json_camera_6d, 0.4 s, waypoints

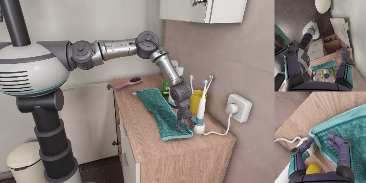R 203 153 689, 25 88 40, -94 13 31, 26, tips 0 -19 96, 8 18 97, -8 19 96. L -575 -327 760, 1 90 43, 25 -42 87, 83, tips 0 50 96, 8 -49 97, -8 -49 97. Camera 1290, -1 -90 -43
{"right": {"position": [0.203, 0.153, 0.689], "rotation": [-0.223, 0.455, -0.862, -0.942, 0.126, 0.310], "gripper": 0.026, "thumb": [0.000, -0.019, 0.096], "index": [0.008, 0.018, 0.097], "middle": [-0.008, 0.019, 0.096]}, "left": {"position": [-0.575, -0.327, 0.760], "rotation": [-0.968, -0.098, 0.232, 0.251, -0.422, 0.871], "gripper": 0.083, "thumb": [0.000, 0.050, 0.096], "index": [0.008, -0.049, 0.097], "middle": [-0.008, -0.049, 0.097]}}

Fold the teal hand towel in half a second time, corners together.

{"right": {"position": [0.204, 0.147, 0.685], "rotation": [-0.233, 0.453, -0.860, -0.940, 0.121, 0.319], "gripper": 0.026, "thumb": [0.000, -0.019, 0.096], "index": [0.008, 0.019, 0.097], "middle": [-0.008, 0.019, 0.096]}, "left": {"position": [-0.575, -0.327, 0.760], "rotation": [-0.968, -0.098, 0.232, 0.251, -0.422, 0.871], "gripper": 0.083, "thumb": [0.000, 0.050, 0.096], "index": [0.008, -0.049, 0.097], "middle": [-0.008, -0.049, 0.097]}}
